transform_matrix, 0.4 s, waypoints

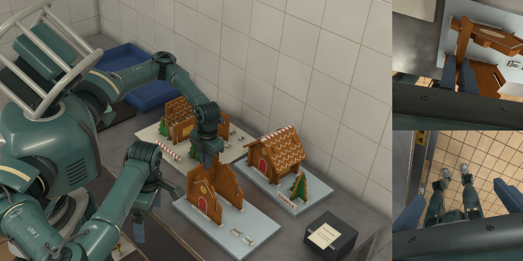R 336 -108 1170, 0 0 -100, 0 -100 0, 110. L 385 300 1018, 0 -1 -100, 85 -53 0, 8. Base. Camera 634 -852 2061, -19 77 -61, 97 26 2
right matrix: 1.000 -0.001 0.000 0.336 -0.001 -1.000 0.003 -0.108 0.000 -0.003 -1.000 1.170; gripper: 0.110
left matrix: 0.527 0.850 -0.003 0.385 0.850 -0.527 -0.005 0.300 -0.006 0.000 -1.000 1.018; gripper: 0.008
base: 0.000 0.000 0.000

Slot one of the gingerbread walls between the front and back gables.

left matrix: 0.540 0.842 -0.004 0.385 0.842 -0.540 -0.006 0.300 -0.007 0.000 -1.000 1.008
